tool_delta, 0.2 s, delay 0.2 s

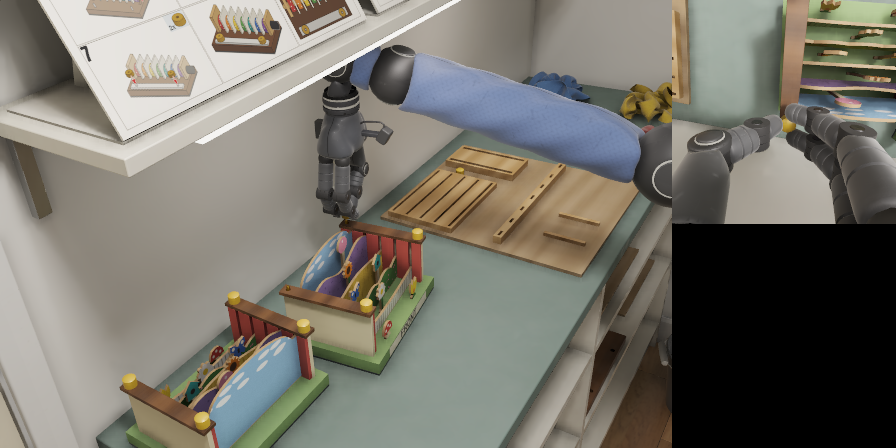R -27 628 1091, -1 100 0, -45 0 -89, 2, tips 0 -13 176, 15 10 178, -15 14 178. Base. Camera 1595, -4 52 85, 100 7 0

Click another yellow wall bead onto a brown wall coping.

R499500506500500500498t500512495i500494498m500488495 B500500500
